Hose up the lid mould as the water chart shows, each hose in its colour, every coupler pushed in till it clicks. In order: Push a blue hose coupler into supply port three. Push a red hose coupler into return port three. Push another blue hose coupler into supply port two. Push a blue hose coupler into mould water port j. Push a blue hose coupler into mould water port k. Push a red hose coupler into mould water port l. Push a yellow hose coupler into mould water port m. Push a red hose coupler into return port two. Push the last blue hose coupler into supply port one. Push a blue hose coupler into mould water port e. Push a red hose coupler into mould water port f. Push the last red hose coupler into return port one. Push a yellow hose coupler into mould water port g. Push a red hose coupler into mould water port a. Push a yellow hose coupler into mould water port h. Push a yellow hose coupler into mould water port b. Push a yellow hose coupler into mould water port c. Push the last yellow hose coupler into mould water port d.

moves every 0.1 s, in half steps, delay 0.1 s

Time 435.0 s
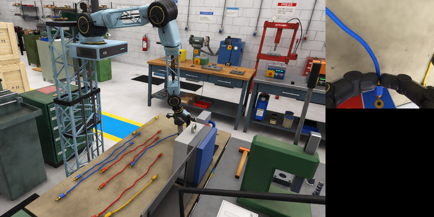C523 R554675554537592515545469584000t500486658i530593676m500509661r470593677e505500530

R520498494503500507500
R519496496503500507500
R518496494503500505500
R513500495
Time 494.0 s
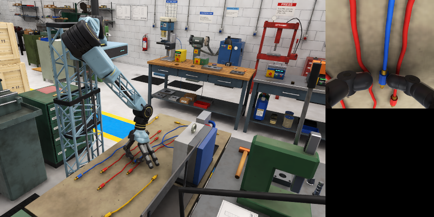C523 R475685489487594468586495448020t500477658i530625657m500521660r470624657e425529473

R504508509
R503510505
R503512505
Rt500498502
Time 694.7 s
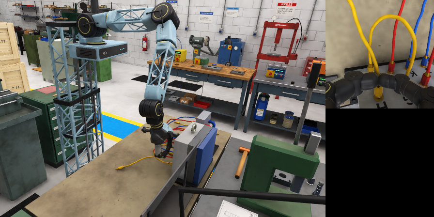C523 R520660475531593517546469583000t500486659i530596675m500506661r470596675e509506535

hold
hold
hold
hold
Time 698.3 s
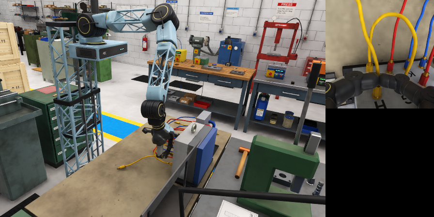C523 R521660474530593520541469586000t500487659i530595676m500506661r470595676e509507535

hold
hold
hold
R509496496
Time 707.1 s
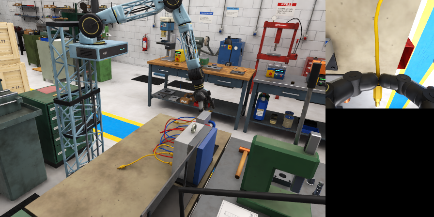C523 R586648584534593491541494591000t500485657i530597676m500508660r470594676e517479611

R420426509e453424553
R418428508e451426544
R418428508e449426538
R417430506e446426529
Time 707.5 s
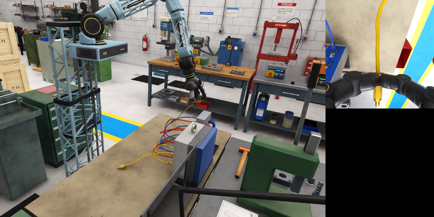C523 R569631586535593491541494591000t500485657i530595676m500508660r470594676e507463625

R416430502e444428522
R414434491e444430514
R414436483e446434502
R415440469e450438493
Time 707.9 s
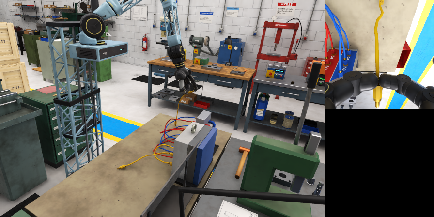C523 R551616586534593491541494591000t500485657i530595677m500508660r470594676e494448632

R417446459
R420454445
R425462434
R431472423500502502500
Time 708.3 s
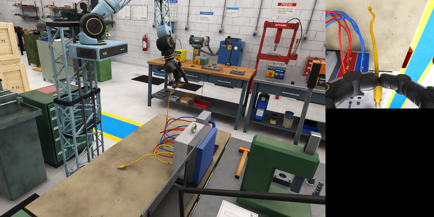C523 R533604578534593491541494591000t500485657i530595677m500508660r470594676e485436630

R437478416e502484455
R444486410e513496452
R450494405
R457500400
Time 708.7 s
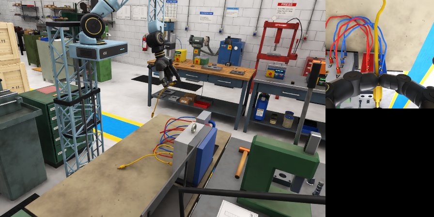C523 R519599560534594490542494591000t500485657i530595677m500508660r470594676e485433620

R461502399
R463506400502500500500e533522423
R463508401504502501500e533526417
R463510400506502501500e527524408
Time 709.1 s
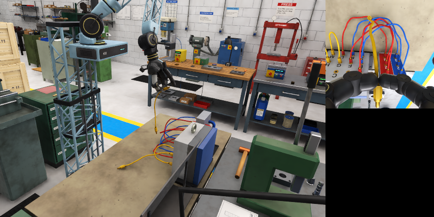C523 R510599538533594491542494591000t500485657i530595677m500508660r470594676e491436604

R463512400508502500500e523528398
R465514398508502500500e519532396
R465520400508502500500e517538395
R466528402510502500500t500508496i500499500m500487492e516548393
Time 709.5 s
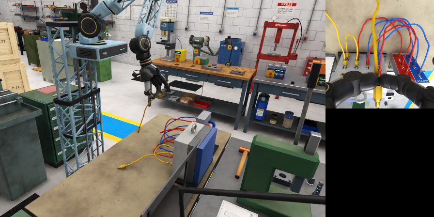C523 R502602516533594495543489590000t500485657i530595677m500508660r470594676e496442583

R468536405510502500500t500505498m500491496r500500501e515558395
R476552413510502500500t500504498m500493496e517570397
R489570430511502498500e521580406
R515580469511502498500t500505497m500492495
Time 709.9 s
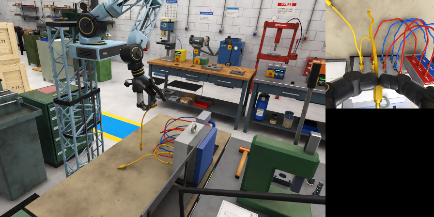C523 R495611495533594503544482588000t500485658i530594677m500508661r470595676e500455559

R539580507508504500500t500506497i500501500m500490495
R556570541508504500500t500507496m500489493r500500499
R565560559508502500500t500508496m500488493
R570558555508500500500t500509495m500486491
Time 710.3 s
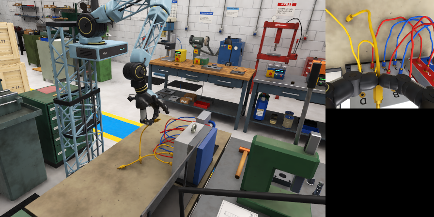C523 R502628495533594510546475585000t500485658i530595677m500508661r470594677e505470551

R571558540506500499500t500510494m500485490e528544523
R568552517504502499500e522548511
R561544495504502499500e515546495
R549536484
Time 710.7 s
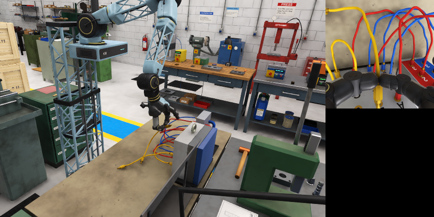C523 R518640503533593514546471584000t500485658i530595677m500508661r470594676e511480555

R537526482
R519514488
Rt500508495m500487492
Rt500508496i500499500m500488493
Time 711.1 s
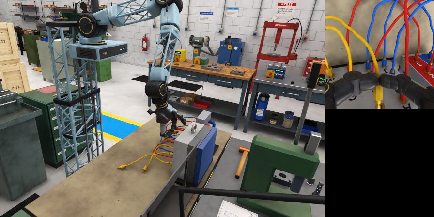C523 R526646500534593516546469583000t500485658i530595677m500508661r470594676e512486553

Rt500505498m500492496r500499501
Rr500500501
hold
Rt500505497m500492495
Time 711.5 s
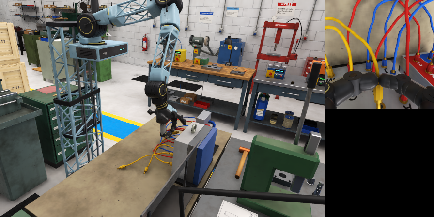C523 R526646500534593515546469583000t500485658i530594677m500508661r470594676e512486553

hold
R500508500502496500500
R500518498502492502500
R500524498501492504500
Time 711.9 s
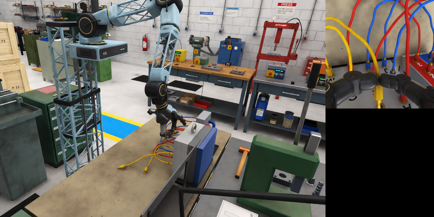C523 R526647500534593516545469584000t500485659i530594677m500508661r470594677e512487552

R502522498502492502500
R500514500
hold
R500500500500500500500
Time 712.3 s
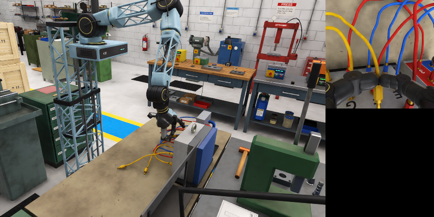C523 R526651500531593519541469586000t500485659i530594677m500508661r470594677e513492551

hold
hold
R504498499
R511494498
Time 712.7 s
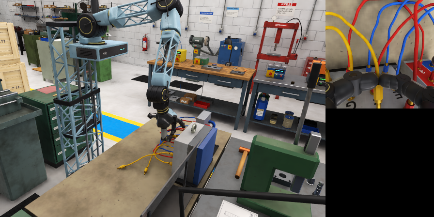C523 R526652500531593519541469586000t500485659i530594677m500508661r470594677e513492551

R515492497500498500500
R515494497
R515494497
R515494497
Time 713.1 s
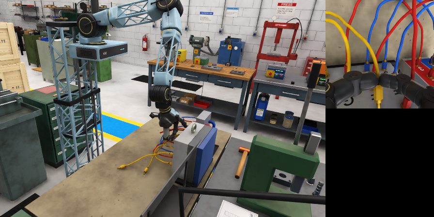C523 R529650499531593519540469586000t500485659i530594677m500508661r470594677e513491552

R513496497
R509500498
R507502497
R507504497
